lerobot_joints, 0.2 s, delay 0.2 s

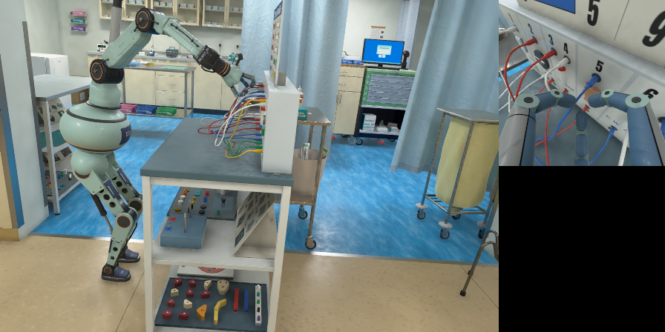R joints 33 37 73 73 62 10, 670 -190 1113, 69 52 -51, 36 -85 -38, 21, tips 0 -18 133, 17 9 133, -16 9 132. Torso joints 274. Base. Camera 667 -1878 1336, 2 94 -33, 100 1 7
{"j1.pos": 32.6, "j2.pos": 37.3, "j3.pos": 72.7, "j4.pos": 72.9, "j5.pos": 61.7, "j6.pos": 10.3, "grip.pos": 15, "thumb_x.pos": 0.0, "thumb_y.pos": -18.4, "thumb_z.pos": 132.8, "index_x.pos": 16.6, "index_y.pos": 9.5, "index_z.pos": 132.8, "middle_x.pos": -16.1, "middle_y.pos": 8.9, "middle_z.pos": 132.5, "t1.pos": 274.3, "forward.pos": 0.0, "left.pos": 0.0, "turn_left.pos": 0.0}

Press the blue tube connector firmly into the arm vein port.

{"j1.pos": 39.1, "j2.pos": 27.4, "j3.pos": 86.7, "j4.pos": 72.9, "j5.pos": 66.4, "j6.pos": 4.1, "grip.pos": 15, "thumb_x.pos": 0.0, "thumb_y.pos": -18.3, "thumb_z.pos": 132.8, "index_x.pos": 16.8, "index_y.pos": 9.6, "index_z.pos": 132.5, "middle_x.pos": -15.8, "middle_y.pos": 8.8, "middle_z.pos": 132.3, "t1.pos": 274.3, "forward.pos": 0.0, "left.pos": 0.0, "turn_left.pos": 0.0}
